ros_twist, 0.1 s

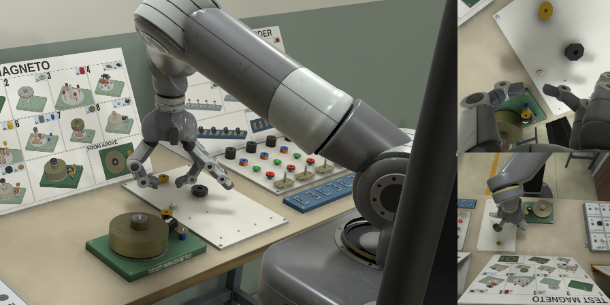R 641 -102 57, -3 -4 -100, -52 -85 5, 32, tips 0 -29 158, 30 123 158, 0 27 160, -30 124 157. Camera -412 871 778, 62 -68 -40, -70 -71 11

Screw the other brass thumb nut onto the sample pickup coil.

twist: {linear: {x: 0.206, y: -0.169, z: -0.031}, angular: {x: 0.01, y: 0.01, z: 0.43}}
gripper: {position: 0.032}
thumb: {thumb_x: 0.000, thumb_y: 0.000, thumb_z: 0.000}
index: {index_x: 0.000, index_y: 0.000, index_z: 0.000}
middle: {middle_x: 0.000, middle_y: 0.000, middle_z: 0.000}
ring: {ring_x: 0.000, ring_y: 0.000, ring_z: 0.000}
